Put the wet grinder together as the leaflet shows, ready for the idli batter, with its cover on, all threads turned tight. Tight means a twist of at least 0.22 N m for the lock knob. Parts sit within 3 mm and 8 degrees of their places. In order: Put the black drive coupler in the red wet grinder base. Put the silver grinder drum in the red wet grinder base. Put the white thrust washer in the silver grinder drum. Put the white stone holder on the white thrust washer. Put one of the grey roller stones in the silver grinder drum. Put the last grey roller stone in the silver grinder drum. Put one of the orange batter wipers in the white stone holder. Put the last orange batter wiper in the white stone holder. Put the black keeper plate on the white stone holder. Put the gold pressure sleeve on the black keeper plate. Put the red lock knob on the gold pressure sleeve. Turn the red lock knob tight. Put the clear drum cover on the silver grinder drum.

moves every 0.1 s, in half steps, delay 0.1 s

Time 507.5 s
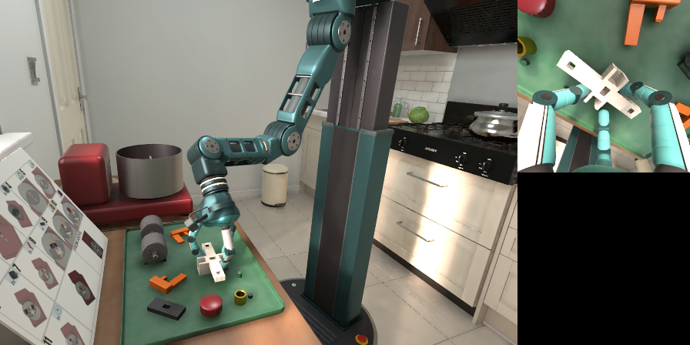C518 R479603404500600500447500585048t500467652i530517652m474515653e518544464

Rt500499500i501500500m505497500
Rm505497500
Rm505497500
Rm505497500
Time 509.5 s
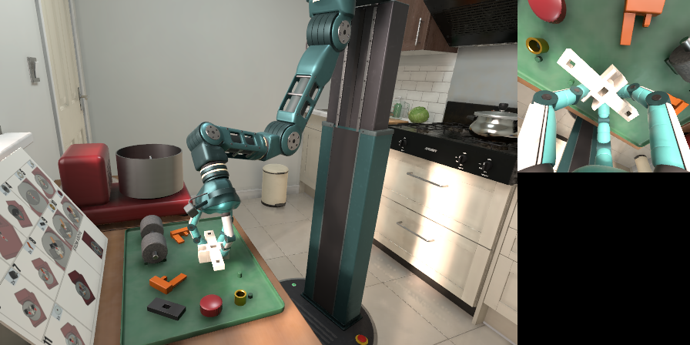C518 R479594404500600500447500585032t500467652i526515651m491505651e518544464

Ri489491495m509492494
R500500500i489491495m509492494
Ri489491495m509492494
R499496502i490491495m509491494
R497480505496504503500i490490495m508491494
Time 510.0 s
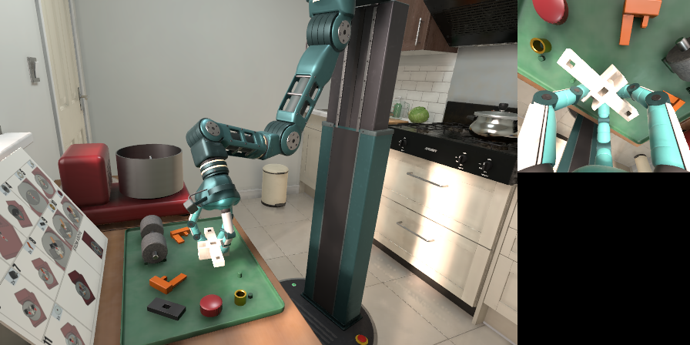C518 R479593404500600500447500585032t500467652i526515651m491505651e517544464

R492462512492508507500i490490495m508491494
R479442530482518514500i490490495m508491494
R467430551473530518500t500516495i490490495m508491494
R457428566472538522500i490490495m507490494
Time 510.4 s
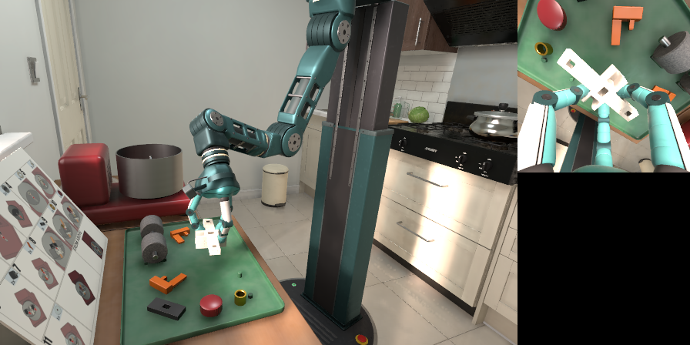C518 R475582410491599489458506590032t500467652i526515651m491505651e521548471

R452434572474542521500t500515495i491489496m507490495
R446440576480542515500i491489495m507490494
R441446576485542508500i491489496m507490495
R438450577491544505500i491489496m507490495
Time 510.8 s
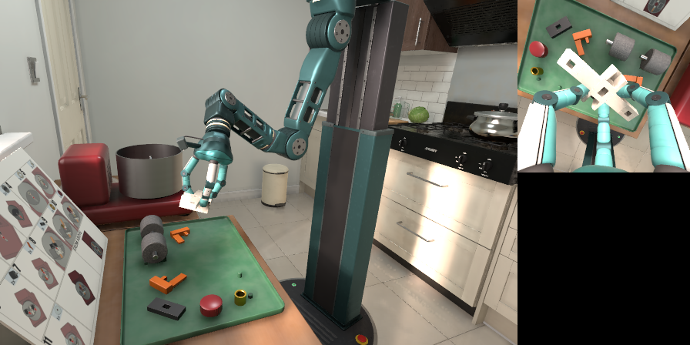C518 R465570423476595479481517597032t500467652i526515651m491505651e525551481

R438454579496544500500i491489496m507490495
R437456580496544498500t500516494i491489495m506490494
R436458582495544497500i491489495m506490494
R435462584495544497500t500515495i491489496m506490495
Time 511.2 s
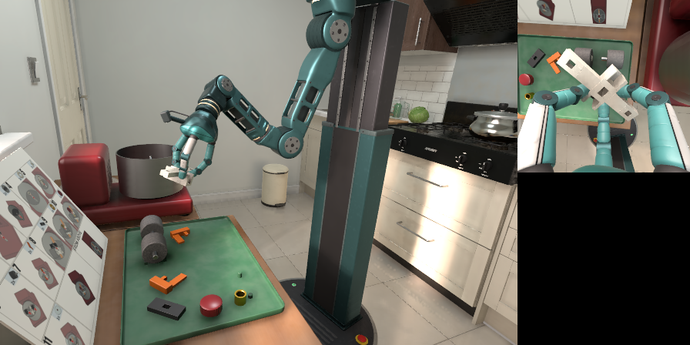C518 R450560442470594484516522596032t500467652i526515651m491505651e520550484

R435464584496544498500i492489496m506490495
R435468584496544498500i492489495m506490495
R435472584495544496500i492489496m506490496
R434480586496544489500i492489496m505490496
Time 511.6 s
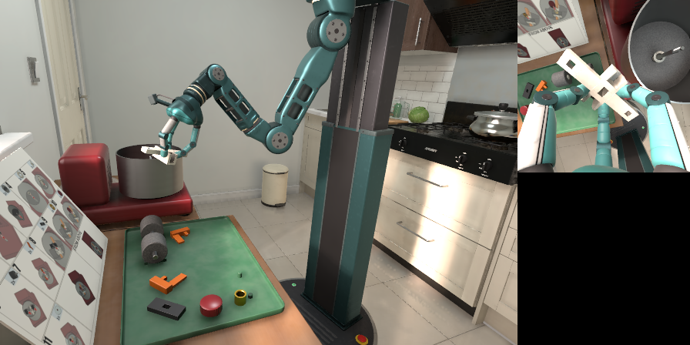C518 R438554458468594489543525587032t500467652i526515651m491505651e512547488

R431484587499544484500i492489496m505489496
R433494583501542474500t500516495i492489496m505489495
R439504575502538468500i492489496m505489495
R452518559503530470500i492489496m505489495
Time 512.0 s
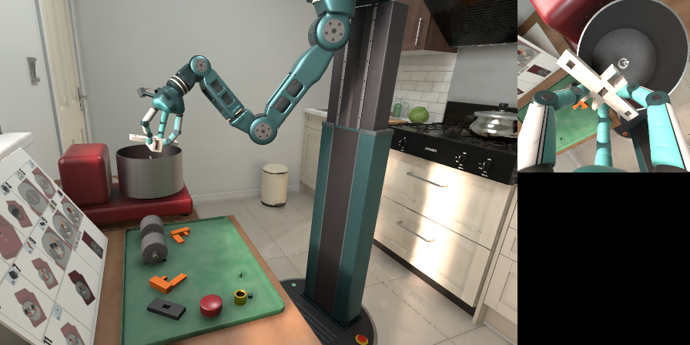C518 R424551476481598496570516569033t500467652i526515651m491505651e497538492

R465528541503522475500t500515495i493488496m505490495
R481530520502512486500i493488496m505490495
R494522508501504494500i493488496m505490495
R501512503i493488496m505490496
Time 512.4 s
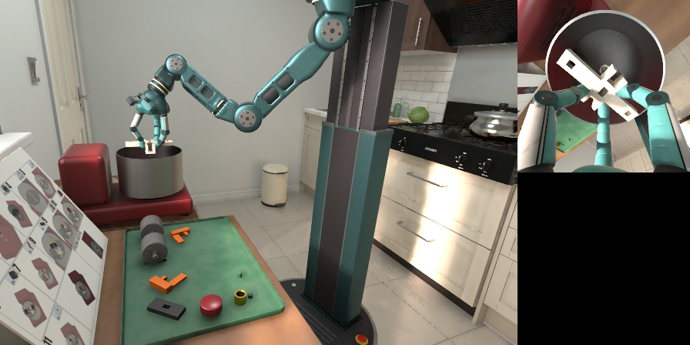C518 R418557483496600499581503559033t500467652i526515651m491505651e492533494

Ri493488496m505490496
Ri493488496m505490496
R501500498t500516494i493488496m505490495
Ri493488496m505490495
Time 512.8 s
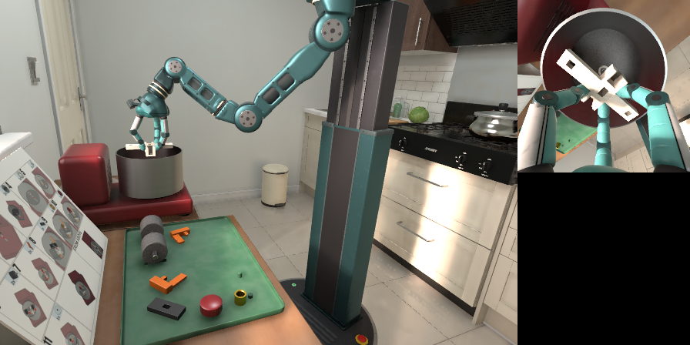C518 R418558484496600499581503559033t500467652i526515651m491505651e492534494

Ri493488496m505490495
Rt500515495i494487496m505490496
Ri494487496m505490496
Ri494487496m505490496
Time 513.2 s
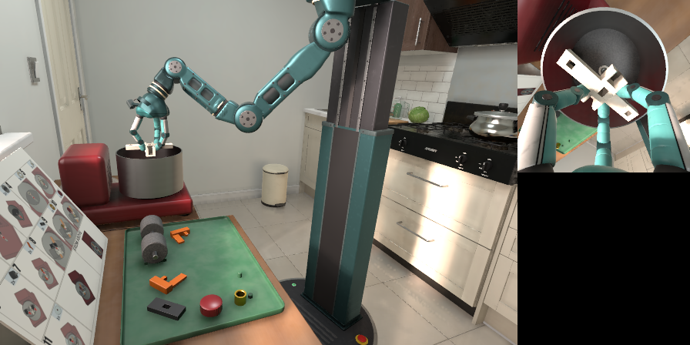C518 R419558483496600499581503559033t500467652i526515651m491505651e492534494

Rt500515494i494487496m505490495
Ri494487496m505490495
Ri494487496m505490495
R500502500i494487496m505490496
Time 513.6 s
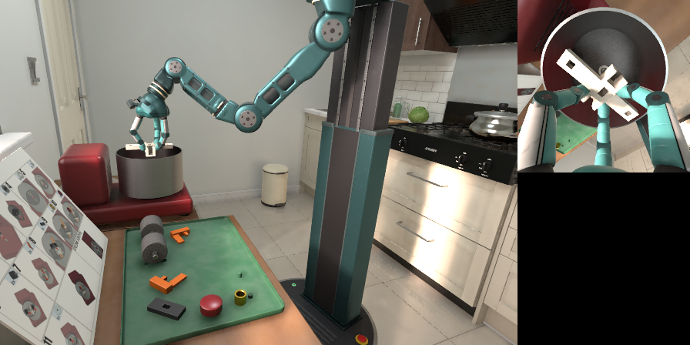C518 R419558483496600499581503559032t500467652i526515651m491505651e492534494

R500506500499502497500i494487496m505490496
R500512500i494487496m505490496
R500520500i494487496m505490495
R500528500i494487496m505490495
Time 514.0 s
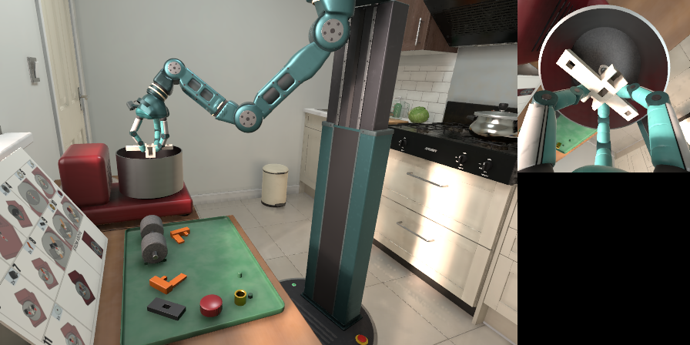C518 R419560483498600499581503558033t500467652i526515651m491505651e493534494

R500532500i494487496m505490495
R500532500i494487496m505490496
R500534500i494487496m505490496
R500534500i494487496m505490496
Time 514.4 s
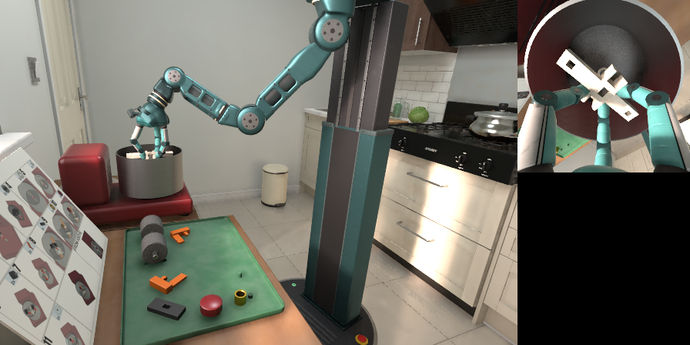C518 R418567483498600499581503558033t500467652i526515651m491505651e495536494

R500534500i494487496m505490495
R500532500i494488496m505490495
R502534501i494488496m505490495
R503530499i494487496m505490496
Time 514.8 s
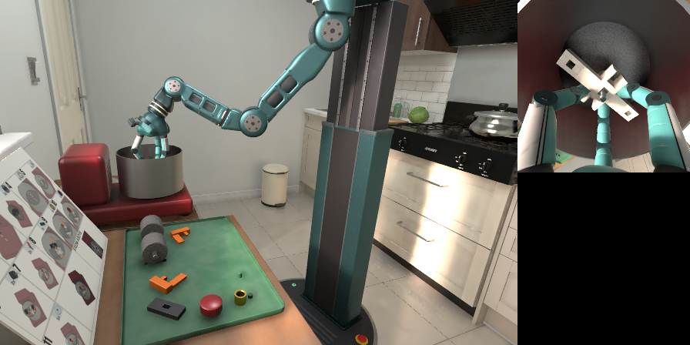C518 R418574483498600499581502558033t500467652i526515651m491505651e497538494

R500526500i494487496m505490496
R500516500i494487496m505490496
R500508500i494487496m505490495
Ri494488496m505490495
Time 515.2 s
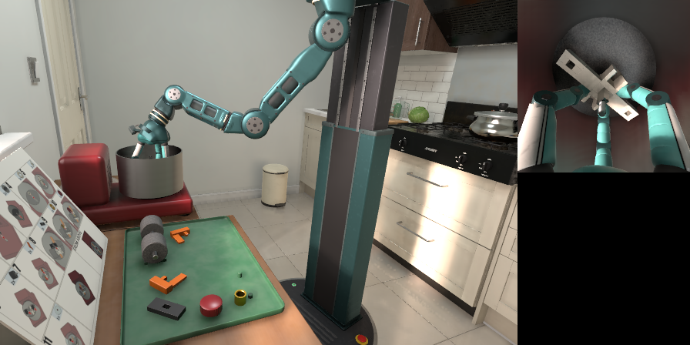C518 R419579483498600499581503558033t500467652i526515651m491505651e498539494

Ri494488496m505490495
Ri494487496m505490496
R500500500498500499500t500508498i497494499m503495498
Rt500499500i499500500m501500500
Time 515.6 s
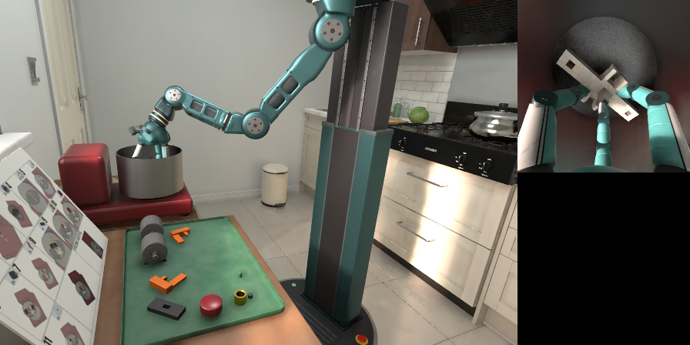C518 R418579483498600499581503558033t500467652i526515651m491505651e498538494

R500498500500500500500i501500500m499500500
Rt500499500i502501500m498501500
Rt500499500i502501500m498501500
Rt500498500i503501500m497501500
